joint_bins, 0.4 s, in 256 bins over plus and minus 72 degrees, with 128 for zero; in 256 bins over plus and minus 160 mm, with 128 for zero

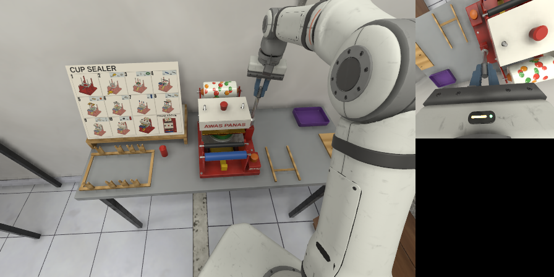R joints -38 29 82 1 69 -168, 519 362 292, -1 1 -100, -43 90 1, 13. Torso joints 463. Base. Head 36 53. Camera -17 194 736, 48 35 -80, 59 -81 0

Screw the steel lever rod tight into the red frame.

128 127 129 128 127 128 0 128 128 128 128 128 128
